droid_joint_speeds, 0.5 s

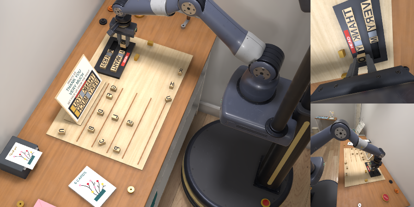R joints 4 66 48 0 66 -97, 674 -44 71, 0 0 -100, 100 5 0, 24. Torso joints 531. Base. Camera 114 1168 1617, 17 -52 -84, -93 -36 4

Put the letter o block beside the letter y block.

[0.00, -0.02, 0.08, 0.01, -0.11, 0.00, 0.86, 0.000, 0.000, 0.000, 0.000]
